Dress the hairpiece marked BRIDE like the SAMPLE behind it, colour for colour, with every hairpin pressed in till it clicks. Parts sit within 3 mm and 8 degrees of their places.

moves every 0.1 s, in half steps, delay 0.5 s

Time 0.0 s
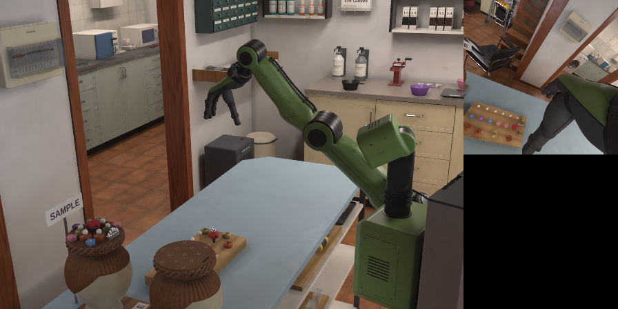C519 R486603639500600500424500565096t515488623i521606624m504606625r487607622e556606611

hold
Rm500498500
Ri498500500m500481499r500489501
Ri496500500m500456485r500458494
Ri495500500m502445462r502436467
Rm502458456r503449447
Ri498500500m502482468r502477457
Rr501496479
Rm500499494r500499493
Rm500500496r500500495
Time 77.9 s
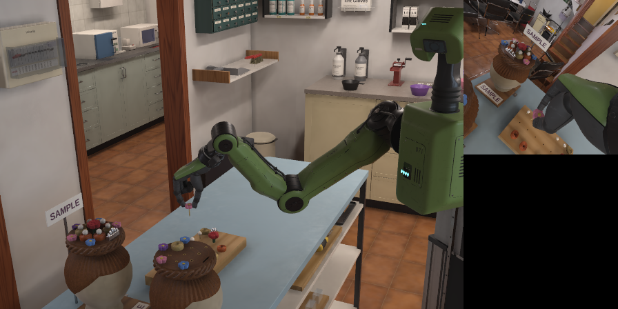C519 R464649593499600501402498519008t514531624i515562625m507545563r490543556e535654611

R536536419501464498500
R521544457501482498500t506529488m500500499r499501500
R507536484
R502518497
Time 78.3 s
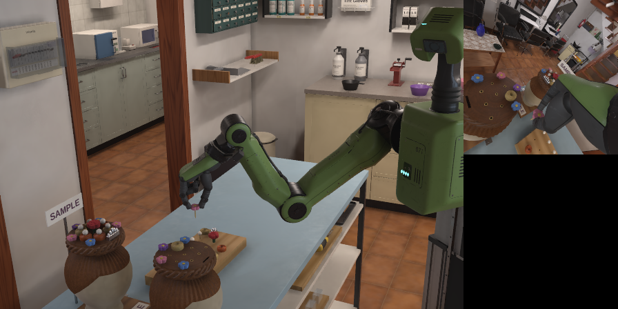C519 R472642569495600504403496478008t514531624i515562625m507545563r490543556e536653593

hold
R501500498500500500500
hold
R501506498
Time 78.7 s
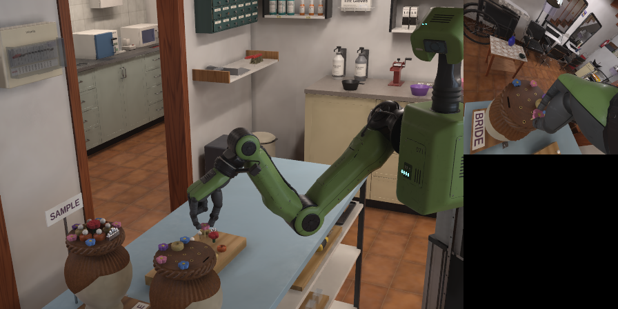C519 R477650558495600504408497462007t515531624i515563625m507545563r489543556e542658586

R501516498
R502522497500498500500
R502522497
R501514498
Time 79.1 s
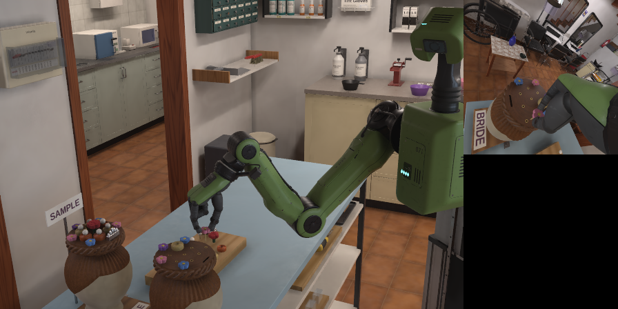C519 R477651558495600504408497462007t515531624i515563625m507545562r489543556e542659586

R500506500
hold
hold
hold
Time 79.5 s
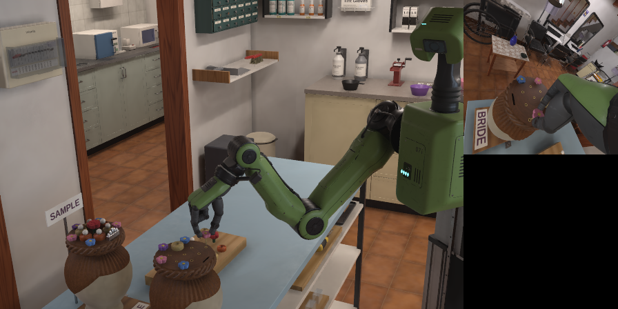C519 R477654557495600504408497461007t515531624i515563625m507545562r489543556e544661587

R500502500
R500508500
R500512500500502500500
R500512500
R502512501
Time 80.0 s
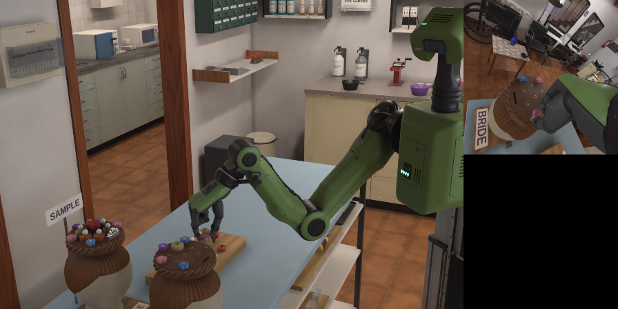C519 R477655557495600504408497461007t515531624i515563625m507545562r489543556e545661587

R500514500500502500500
R500514500
R500514500500500500500
R500516500
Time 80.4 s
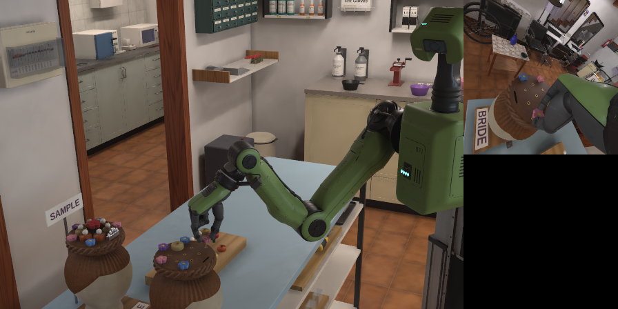C519 R477657557495600503408497461007t515531624i515563625m507545562r489543556e546662587

R500520500
R500522500
R500522500t504528489
R500520500
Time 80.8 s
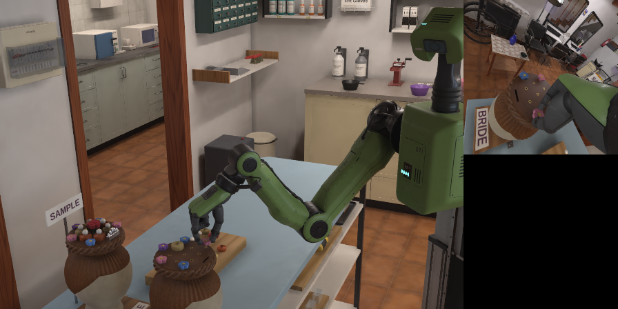C519 R477659557495600503408496462007t515531624i515563625m507545562r489543556e547663588

R500522500
R500526500
R500532500
R500536500
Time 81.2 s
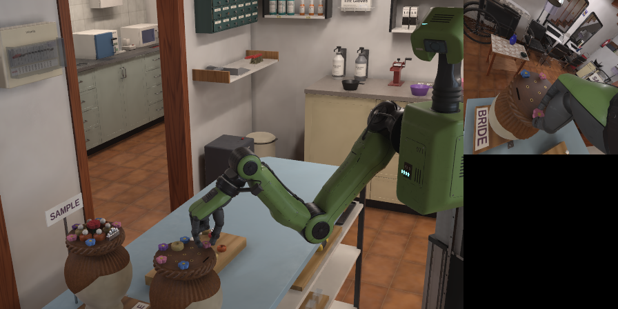C519 R477661557494600503408496462007t515531624i515563625m507545562r489543556e548665588

R497504498501500498500
R497502498502500497500
hold
R500504500
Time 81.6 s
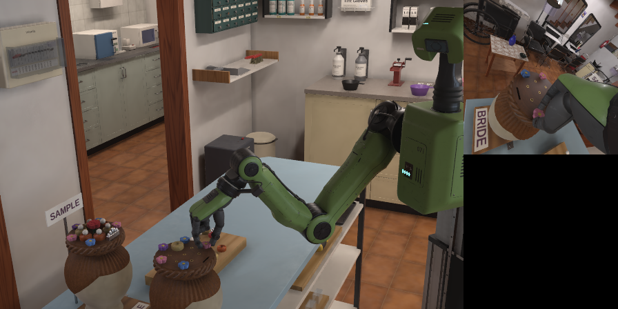C519 R477661557493600502408495462007t514531624i515563625m507545562r489543556e548665588

hold
Rt504530488i505473488
R501506498501500498500t502518494i503483494
Rt500503499i500497499
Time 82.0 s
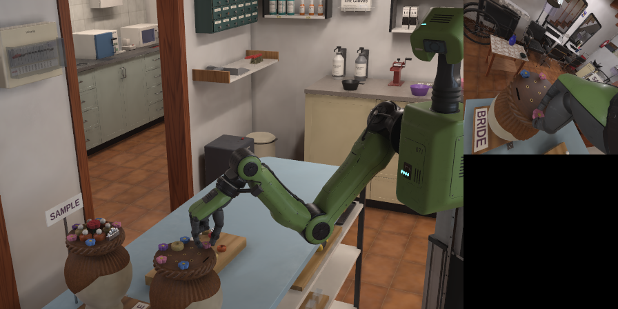C519 R477661557494600503408495462008t514531624i515562625m507545562r489543556e548665588

R501508498501500498500t500499500i499501500
Rt501497500i500502500
R500506500t501497500i500503500
Rt501494500i500506500m500500502r500499502
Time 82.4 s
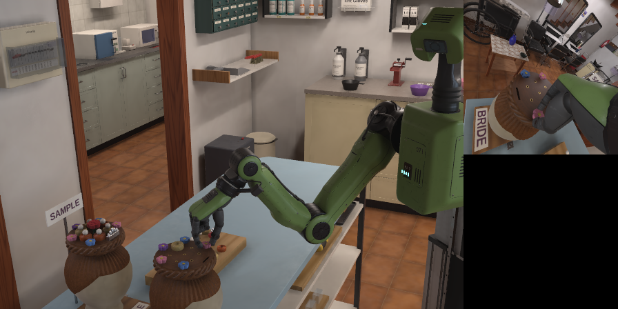C519 R477661557494600503408496462008t514531624i516563625m507545562r489543556e548665588

R500498500t500487500i500516500m500499506r500499505
R500478500t500486500i500522500m499499508
R499458513500506500500m499499507r501499505
R498448546497518505500i500504500m499500506r501499505
R496464581496532507500i500497500
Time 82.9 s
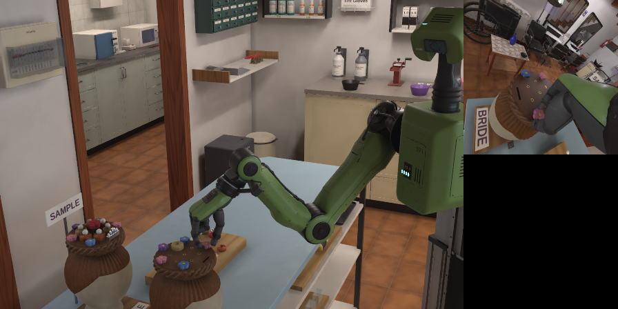C519 R477661557494600503408496462012t514527624i515565625m507545562r489543556e548665588

R492500607500540504500r500499503
R487538616502542501500r500499502
R486562613505540499500
R487572608509534496500m500500501
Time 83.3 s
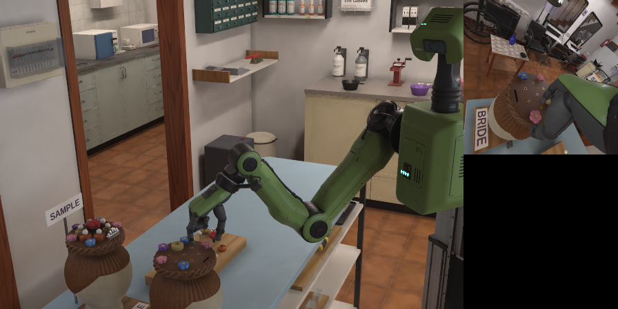C519 R477656559495600503407496465036t514513624i515586625m506543571r490542562e545662590

R491578604510530494500
R496582605512528496500
R499582604512526496500
R503580604513522494500
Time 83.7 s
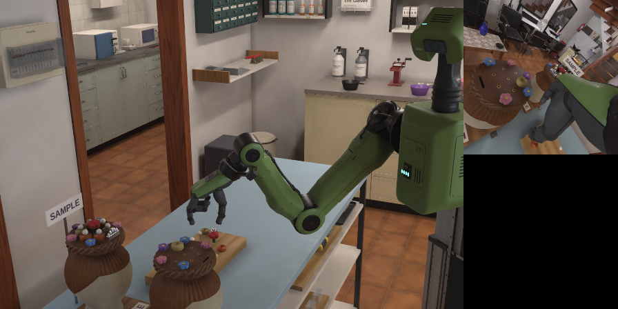C519 R475658581492600505401493493035t515512624i515582625m506544574r490540566e546666609

R507580602513520494500
R511578602515518495500
R516576605516518493500
R521572606516516493500
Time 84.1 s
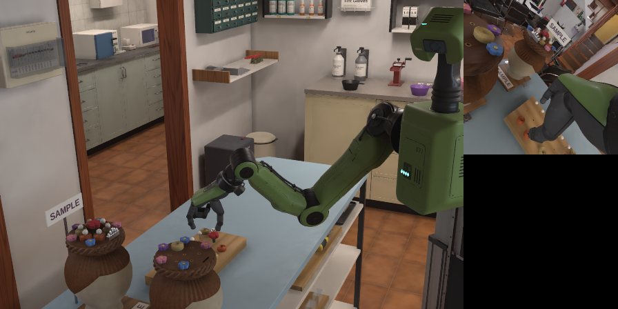C519 R474675604498599513401496515035t514512624i515582625m506544574r490540566e553668627

R522566599513514494500
R522554588513512494500
R519538565510508494500
R513524540507504497500
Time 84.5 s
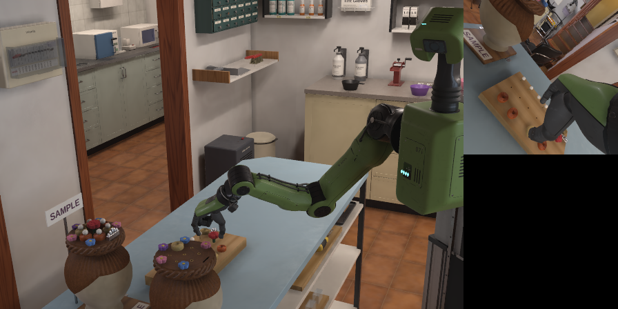C519 R475690623504598522404498528035t514512624i515582625m506544575r490540566e559668638

R505510519
hold
hold
hold
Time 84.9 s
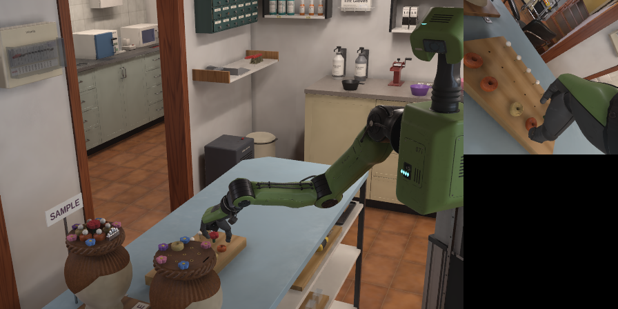C519 R481705646513594531408500538035t514512624i515582625m506544575r490540566e567666650

hold
R502512501500496500500t501505500i500495500
R502524501500494500500
R502532501500490500500i500495500
R500532500500488500500t500504500i500495500
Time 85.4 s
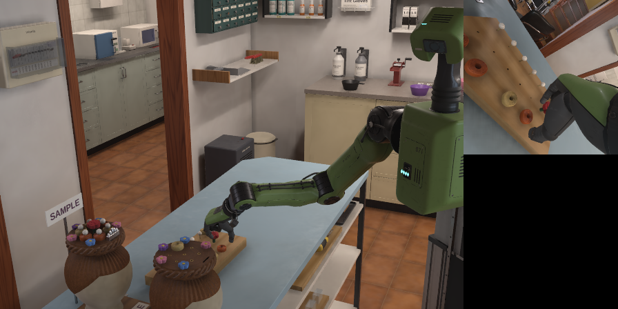C519 R482707650514593533408500539035t514512624i515582625m506544575r490540566e567665651

R500526500500490500500t500504500
R500514500i500496500
R501506498500498500500t500504500i500496500
Rt500504500i500496500
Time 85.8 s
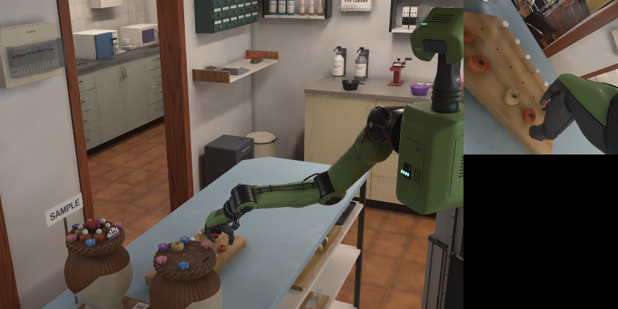C519 R482711650513593534406500535029t515516624i515577625m506544575r490540566e569666651

Rt500504500i500496500
R500500500t500504500i500496500
Rt500504500i500496500
Rt499504500i499496500
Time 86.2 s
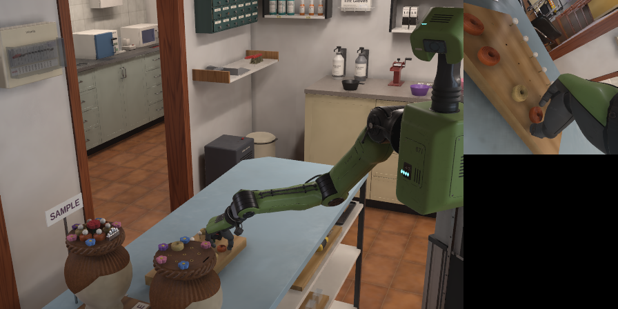C519 R482715651511593534405500531022t515520624i515573625m506544574r490540566e570667651

Rt499500500i499500500
Rt500504499i500496499m500500499r500500499
Rt501508498i501492498m500500497r500500497
Rt502511497i502489497
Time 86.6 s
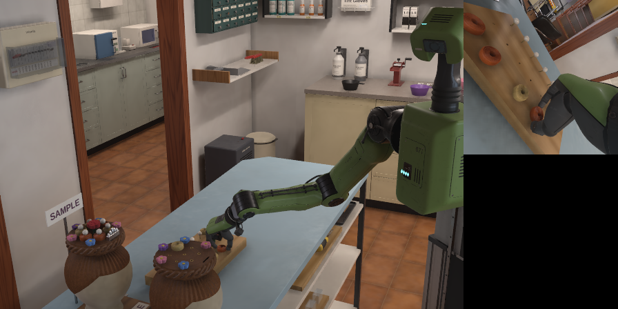C519 R482715650511593534405500531016t515525624i516568625m506544574r490540566e570667651

R500496500m500500497r500500497
R500478500500508500500t501511497i501489497m500500497r500500497
R499454495500514500500t501510498m500500497
R491426476499514502500i501490498m500500497r500500497
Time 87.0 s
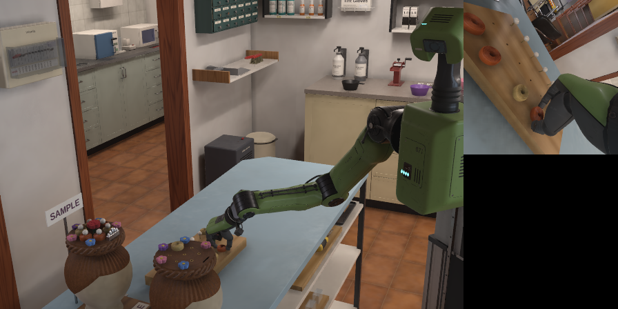C519 R482715650511593534405500531014t515526624i515567625m506544573r490540565e570667651

R485406454497510501500m500500497r500500497
R483398431496498500500
R482398417495486497500m500500497r500501498
R481402407495476497500
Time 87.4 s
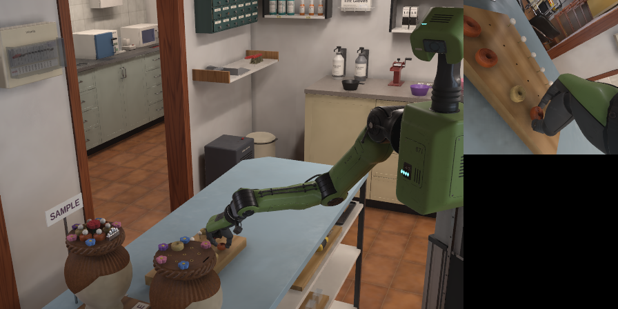C519 R482710650513593533407500536012t515528624i515566625m506544569r490540561e569666651

R481408403494470499500m500500497r500501498
R484412397496464500500
R484414395496458500500
R486418391497454501500m500501499r499502499
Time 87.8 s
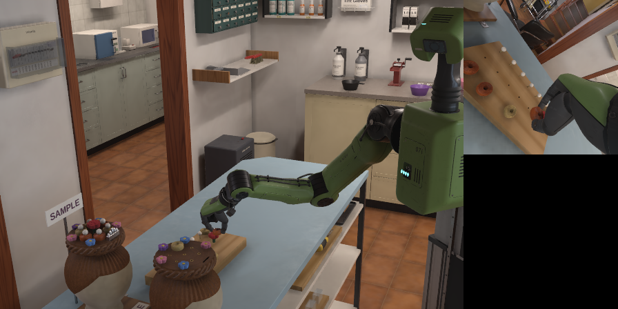C519 R478690637513594531406501535011t515528624i516565625m506544566r490541558e559665644

R487422390499452502500
R489426386501448503500
R488430383501446505500
R489440377503444507500
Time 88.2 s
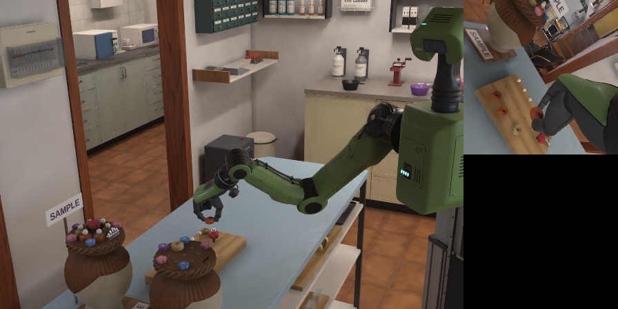C519 R474670615505595530400503509011t515528624i516565625m506544563r490542556e549664629

R491450374504442505500
R493470370505444503500
R496494374505448503500
R497524403503462502500
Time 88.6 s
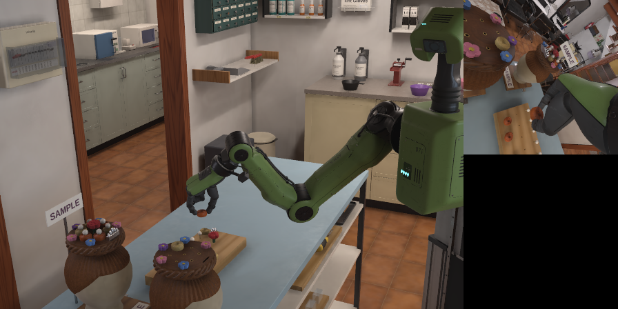C519 R471654592492595529404500472012t515528624i516565625m506545563r489544555e541660610

R500546437502478501500
R501550470500490500500
R501540491
R501532498
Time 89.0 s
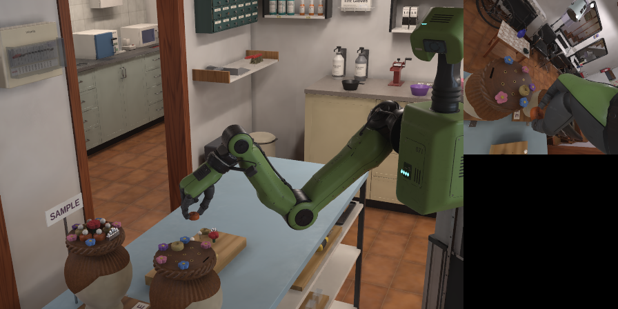C519 R469647565477594527423500436012t515528624i516565625m506545563r489544555e539656589

R503528499
R503518499
hold
R500500500
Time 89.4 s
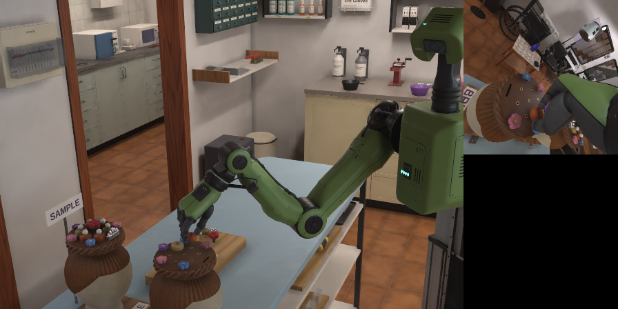C519 R468656557474593525431500428012t515528624i516565625m506545563r489544555e543659585

hold
Rt501508498i500493498
R500500500t500503499i500498499
R500502500t500499500i500501500
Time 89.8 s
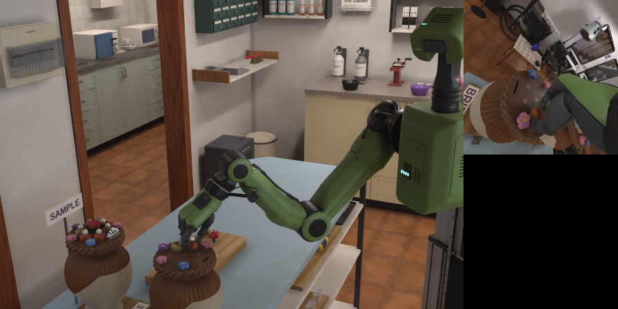C519 R468660557474593525431500428012t515528624i516565625m506545563r489544555e545661586

Rt500498500i501502500
Rt500497500i500503500
Rt500496500i500504500
R500496500t500488500i500512500m500499505r500498504
R500478500t500488500i500512500m500499506r500499505
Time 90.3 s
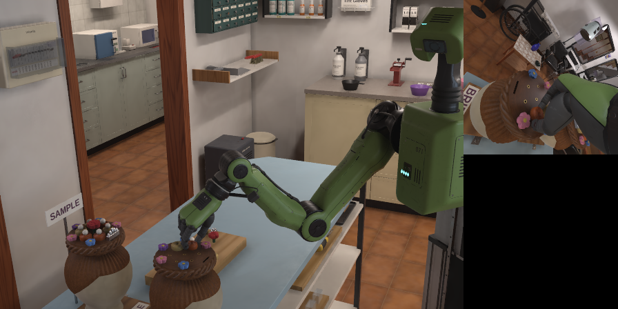C519 R468660556474593525431500428013t515527624i515566625m506545563r489544555e545661586

R499458506500502500500m500500506r501499505
R489446533495516501500m500500506r501499506
R480448565490534501500m500500505
R475470592486548501500m500500504r500499504
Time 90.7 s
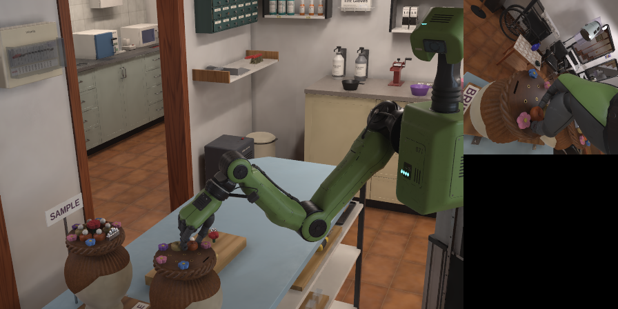C519 R468661556474593525431500428019t515523624i515570625m506545563r489543555e545662586

R475500608484556500500m500500502r500499502
R478528611483560497500
R484544605481562496500
R491558602480562498500
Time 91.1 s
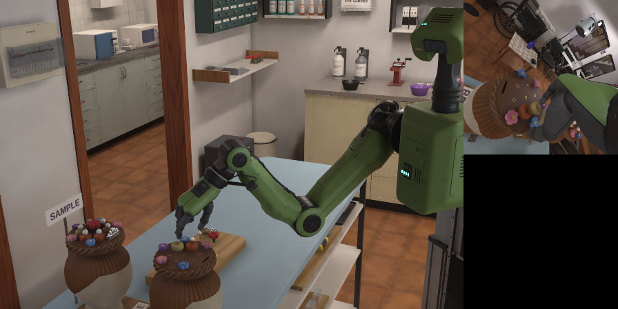C519 R466651563477594525422497437035t515512624i515581625m506544572r490541564e540657589

R495570602480562498500
R502582602483562497500
R508588600485560498500
R515592595487558499500
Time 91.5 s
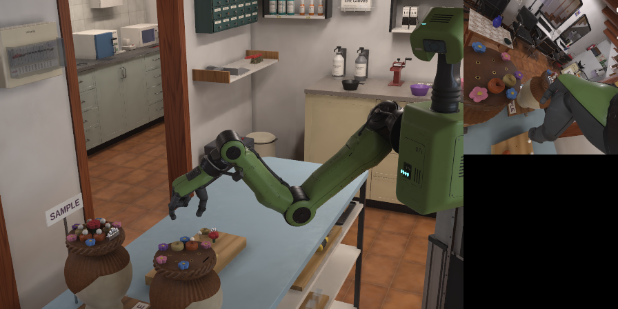C519 R462655586489597520403493476035t515512624i515581625m506544574r490540566e539659606

R522594592488554500500
R528594589490552501500
R534594588491550499500
R537588583494546499500
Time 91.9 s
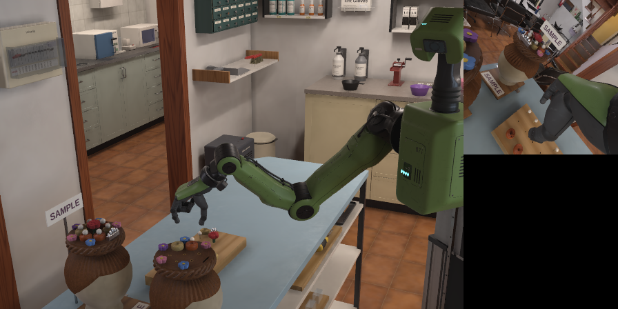C519 R463672606497599510403495522035t515512624i515581625m506544574r490540566e546663623

R539580572496540500500
R533562554497528501500
R524540538500518500500
R514520520500510500500
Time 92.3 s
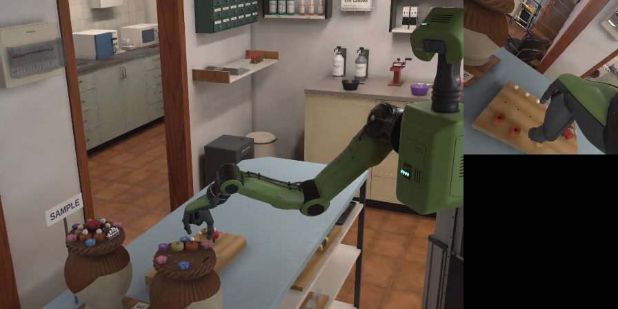C519 R469692625500600502418499558035t515512624i515581625m506544574r490540566e556666636

R506506506
hold
hold
hold
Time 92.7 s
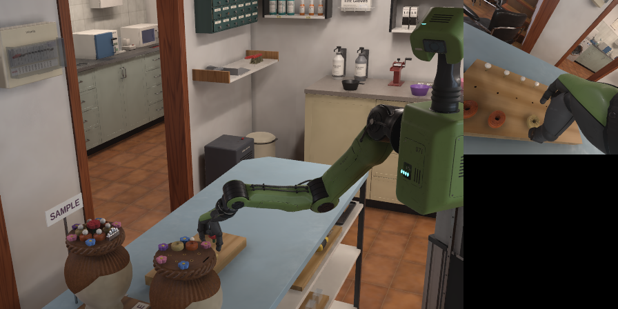C519 R476706637500600500433500575035t515512624i515581625m506544574r490540566e562668643

hold
R500512500500498500500t500505500i499495500
R499524502500494500500
R499532502500492500500t500505500i500495500
R499532502500490500500t500504500i500495500
R500526500500492500500t500504500
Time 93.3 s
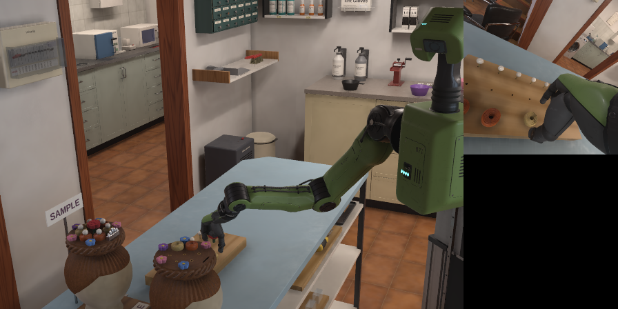C519 R476707638500600500435500576035t515512624i515581625m506544574r490540566e563668643

R503518499500496500500i500496500
R501508498500498500500t500504500i500496500
Ri500496500
Rt500504500i500496500
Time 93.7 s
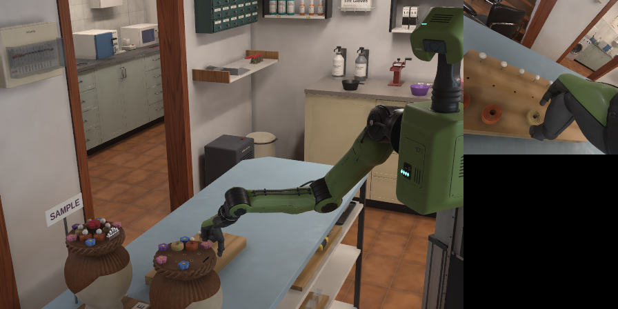C519 R476712638500600500431500573028t515517624i515576625m506544574r490540566e564668643

Rt500504500i500496500
Ri500496500
Rt500504500i500496500
Rt500504500i500496500
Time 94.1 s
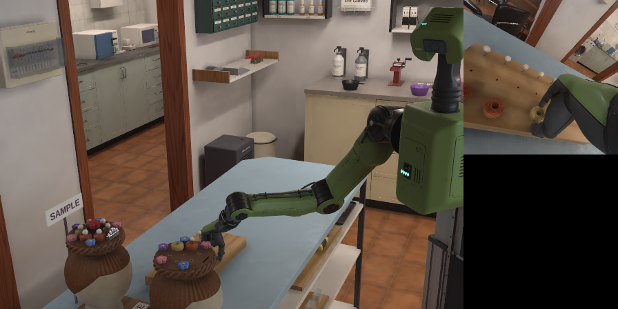C519 R476715638500600500429500570020t515522624i515571625m506544574r490540566e565669643

Rt500502500i500498500
Rt500506498i501493498m500500499r500500499
Rt501510498i502489497m500500497r500500497
R500496500
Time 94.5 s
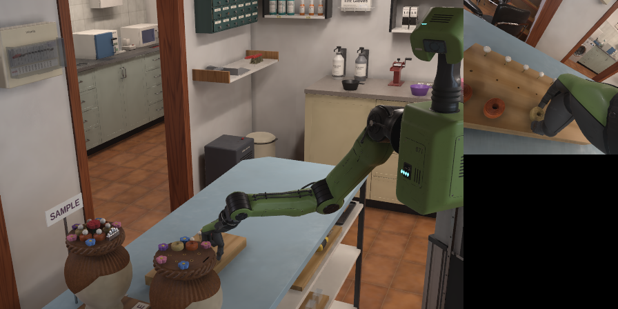C519 R476715638500600500429500570016t515525624i515567625m506544574r490540566e565669643

R500478500500506500500t500511497i501489497m500500497r500500497
R497456493500510500500m500500497r500500497
R489430475497510501500t501511497m500500497
R480412455496506500500m500500497r500500497
R472404434494496499500
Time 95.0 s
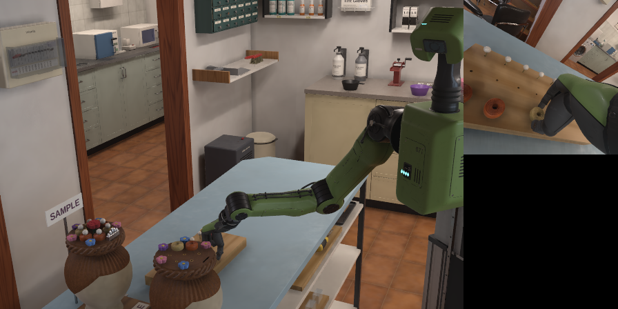C519 R476715638500600500429500570013t515527624i516565625m506544572r490540564e565669643

R466404419492486498500m500500497r500501497
R466406412492480498500
R466408408491474499500t500510498m500500497
R468410404491468499500m500501498r500501499
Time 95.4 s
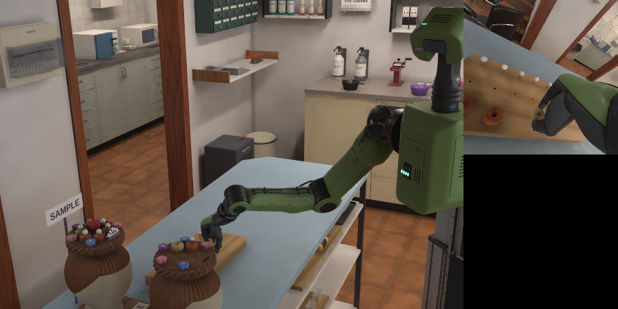C519 R474704635499600499433501575011t515528624i515565625m506544568r490540560e560667641

R470414403494464499500
R472416399495460501500
R474418396496456502500i502489497m500500499r499501499
R478422392498452503500
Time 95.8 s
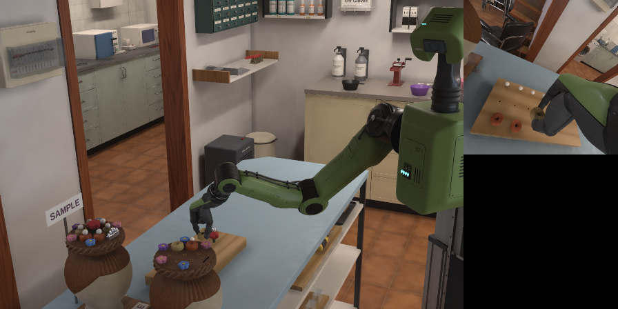C519 R468683618501600493426506567011t516528624i515565625m506544565r490541557e547663628

R480426388501450505500
R484436383503446507500
R485448377505442508500
R488470372508440510500
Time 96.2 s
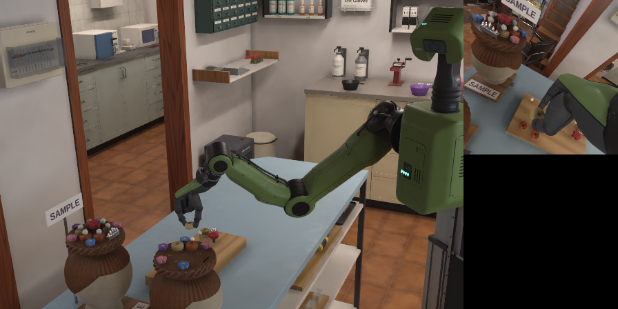C519 R461665597503599489410508543011t515528624i515565625m506545563r490542557e537656612

R493496375509444508500
R497526403508458507500
R499544439505474503500
R500546472502488501500
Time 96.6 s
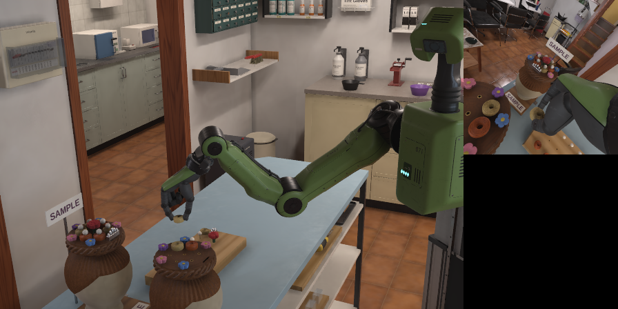C519 R457650573504600492400504506011t515528624i515564625m507545563r489543556e531647595

R501538491
R501534498
R501528498
R501518498
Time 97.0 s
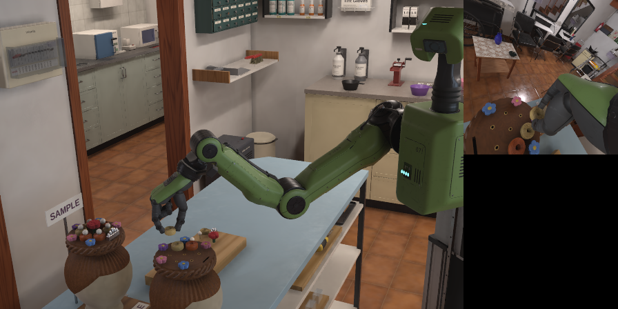C519 R455651551500600499405500470011t515528624i515564625m507545563r489543556e533645583

hold
hold
hold
Rt500505499i500495499
